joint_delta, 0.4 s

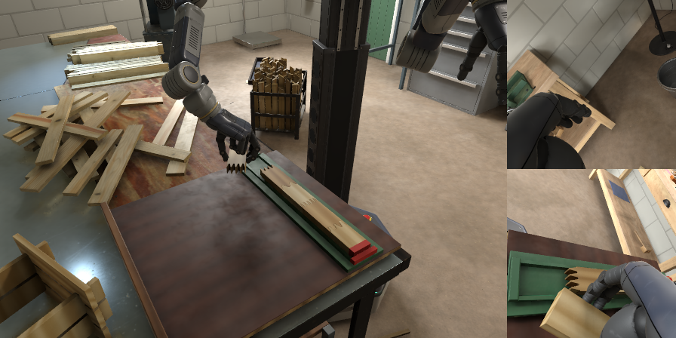R joints 101 74 -119 80 118 -65 -110, 277 -426 95, 1 -1 -100, 24 97 -1, 41, tips 14 17 124, 24 73 125, 6 73 125, -10 42 56, -22 41 51. L joints -45 43 20 98 -29 -102 10, 509 12 324, 0 0 -100, -100 0 0, 96, tips 15 12 123, 21 -106 124, 4 -106 125, -13 -107 122, -28 -104 102. Torso joints 708. Base. Camera 1075 -525 599, -82 14 -56, 19 98 -3

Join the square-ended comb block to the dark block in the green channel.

R466497426579411450353485t502521496i499490498m500490497r500501499l500501500 L499498500500500501501500 T501 B500500500
